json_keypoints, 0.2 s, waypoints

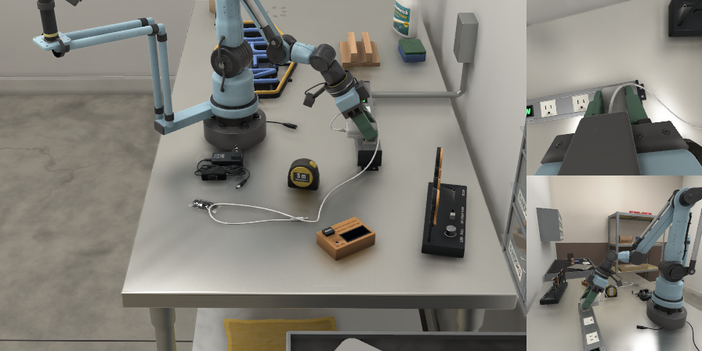R 289 182 75, 34 40 -85, 76 -65 0, 40. Camera 1464 -1047 1053, -66 51 -55, 62 78 -2
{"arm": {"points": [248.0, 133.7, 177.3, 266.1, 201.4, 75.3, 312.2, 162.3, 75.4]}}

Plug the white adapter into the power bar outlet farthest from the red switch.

{"arm": {"points": [248.6, 134.3, 169.6, 270.7, 198.9, 67.8, 309.0, 166.3, 67.8]}}
